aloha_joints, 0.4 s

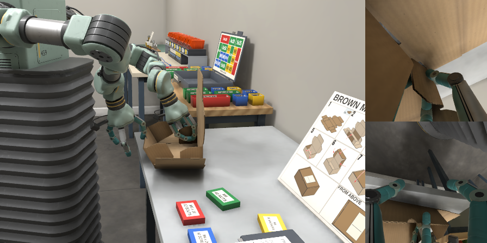R joints 90 15 -126 126 62 -59 42, 354 7 43, 15 31 -94, -22 94 27, 88, tips 0 -53 147, 45 26 147, -44 26 146. L joints 61 31 -85 105 67 -103 28, 543 147 27, 46 11 -88, -18 98 3, 0, tips 0 7 145, 0 -5 143, -9 -4 145. Torso joints 361. Base. Camera 703 -1127 478, -14 95 -29, 99 15 2
[1.057, 0.539, -1.481, 1.825, 1.166, -1.801, 0.487, 0.00, 0.000, 0.007, 0.145, 0.000, -0.005, 0.143, -0.009, -0.004, 0.145, 1.576, 0.268, -2.205, 2.199, 1.085, -1.035, 0.741, 0.62, 0.000, -0.053, 0.147, 0.045, 0.026, 0.147, -0.044, 0.026, 0.146, 0.361, 0.000, 0.000, 0.000]

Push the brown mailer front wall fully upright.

[1.033, 0.538, -1.493, 1.815, 1.124, -1.789, 0.496, 0.22, 0.000, -0.018, 0.128, -0.024, 0.014, 0.119, 0.024, 0.014, 0.118, 1.609, 0.259, -2.209, 2.099, 1.154, -0.936, 0.610, 0.62, 0.000, -0.052, 0.147, 0.045, 0.026, 0.147, -0.045, 0.027, 0.147, 0.361, 0.000, 0.000, 0.000]
